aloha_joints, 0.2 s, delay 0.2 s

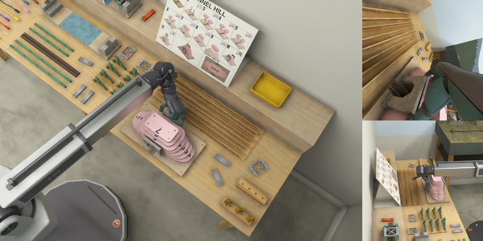R joints 4 86 291 -41 -107 69, 733 -163 99, -50 -1 -87, 2 -100 0, 65, tips 15 -13 120, 15 101 119, 7 33 70, -8 28 65, -16 32 55. Torso joints 693. Base. Camera 376 -523 1386, 27 23 -93, 66 -75 0
[0.066, 1.500, 0.291, -0.723, -1.870, 1.212, 0.70, 0.015, -0.013, 0.120, 0.015, 0.101, 0.119, 0.007, 0.033, 0.070, -0.008, 0.028, 0.065, -0.016, 0.032, 0.055, 0.693, 0.000, 0.000, 0.000]

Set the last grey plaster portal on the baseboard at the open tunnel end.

[0.066, 1.500, 0.291, -0.722, -1.870, 1.212, 0.76, 0.014, -0.019, 0.118, 0.016, 0.100, 0.119, 0.007, 0.032, 0.071, -0.009, 0.029, 0.064, -0.015, 0.031, 0.056, 0.693, 0.000, 0.000, 0.000]
